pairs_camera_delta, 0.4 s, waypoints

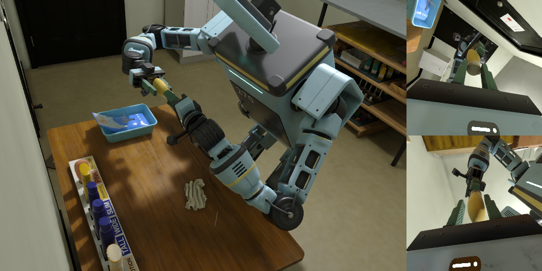R -135 -145 1108, 58 55 -61, 80 -21 57, 45. L -105 -115 1074, -57 -55 61, -21 -62 -75, 31. Base. Camera 1598, 7 -78 -62

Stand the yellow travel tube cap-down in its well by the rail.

R: position x=-1 y=-2 z=+5 rotation rx=+21.9 ry=-6.8 rz=+15.5 | L: position x=+0 y=+0 z=+0 rotation rx=+0.1 ry=+0.0 rz=-0.1 grip=-31 | base forward=+0 left=+0 turn_left=+0.0
